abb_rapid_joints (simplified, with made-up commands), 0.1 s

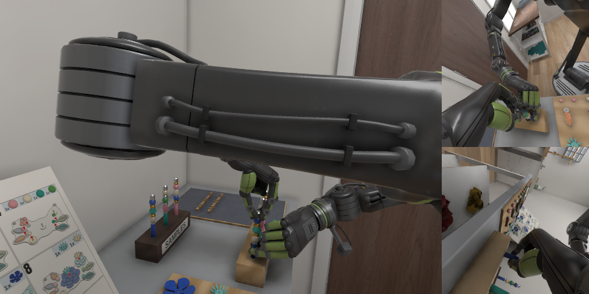R joints 70 -2 -103 67 -15 24 6, 430 279 70, 46 80 -37, -86 50 1, 0, tips 16 38 124, 17 57 126, 7 45 63, -10 43 56, -22 42 51. L joints 103 68 -110 98 128 -66 -71, 427 281 152, 1 0 -100, 1 100 0, 1, tips 17 -38 124, 24 -54 126, 5 -55 125, -10 -40 59, -21 -40 54. Torso joints 470. Base. Camera -65 479 404, 95 -22 -21, -22 -97 3
T_ROB_R: MoveAbsJ [70.1,-2.1,-103.2,67.3,-14.5,23.7,6.2], v10, fine, tool0;
T_ROB_R: g_MoveTo 0.0;
T_ROB_R: Set_thumb [16.2,38.2,124.2];
T_ROB_R: Set_index [17.0,57.2,125.5];
T_ROB_R: Set_middle [6.7,44.6,63.1];
T_ROB_R: Set_ring [-10.3,42.9,55.6];
T_ROB_R: Set_little [-21.9,41.8,50.6];
T_ROB_L: MoveAbsJ [102.7,67.8,-109.6,98.1,128.3,-65.7,-71.3], v10, fine, tool0;
T_ROB_L: g_MoveTo 1.3;
T_ROB_L: Set_thumb [16.8,-38.1,123.6];
T_ROB_L: Set_index [23.5,-54.2,125.5];
T_ROB_L: Set_middle [5.3,-54.7,124.6];
T_ROB_L: Set_ring [-9.9,-40.1,59.0];
T_ROB_L: Set_little [-21.2,-39.5,53.5];
Set_torso [470.3];
Set_base [0.0,0.0,0.0];

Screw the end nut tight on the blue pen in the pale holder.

T_ROB_R: MoveAbsJ [70.1,-2.0,-103.2,67.4,-14.5,23.7,6.2], v10, fine, tool0;
T_ROB_R: Set_thumb [20.1,60.8,115.0];
T_ROB_R: Set_index [19.9,34.2,115.2];
T_ROB_R: Set_middle [6.7,44.1,63.7];
T_ROB_R: Set_ring [-10.6,42.4,56.0];
T_ROB_R: Set_little [-21.4,41.3,51.6];
T_ROB_L: MoveAbsJ [100.8,63.7,-107.7,93.3,130.6,-73.4,-81.4], v200, fine, tool0;
T_ROB_L: g_MoveTo 0.0;
T_ROB_L: Set_thumb [16.2,-52.7,118.6];
T_ROB_L: Set_index [21.9,-46.6,122.0];
T_ROB_L: Set_middle [6.0,-48.2,121.7];
T_ROB_L: Set_ring [-9.9,-41.1,56.8];
T_ROB_L: Set_little [-21.1,-40.3,52.2];
Set_base [0.1,-0.2,0.0];
